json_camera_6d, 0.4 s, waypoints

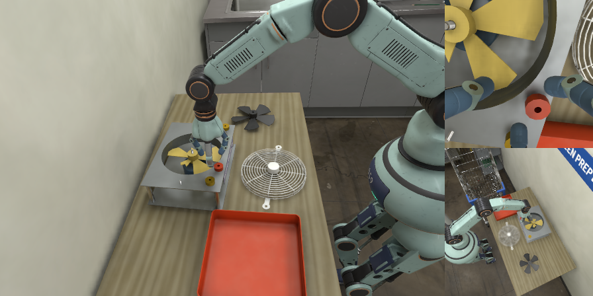R -36 23 923, 7 75 65, 87 28 -41, 53, tips 0 -34 147, 30 17 147, -30 17 147. Base. Camera 1563, -7 -75 -65
{"arm": {"position": [-0.036, 0.023, 0.923], "rotation": [0.487, -0.597, 0.638, 0.871, 0.275, -0.407], "gripper": 0.053, "thumb": [0.000, -0.034, 0.147], "index": [0.030, 0.017, 0.147], "middle": [-0.030, 0.017, 0.147]}, "base": [0.000, 0.000, 0.000]}

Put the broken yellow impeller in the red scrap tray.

{"arm": {"position": [-0.099, -0.008, 0.978], "rotation": [0.733, -0.482, 0.479, 0.677, 0.452, -0.581], "gripper": 0.053, "thumb": [0.000, -0.035, 0.147], "index": [0.031, 0.018, 0.146], "middle": [-0.031, 0.017, 0.147]}, "base": [0.000, 0.000, 0.000]}
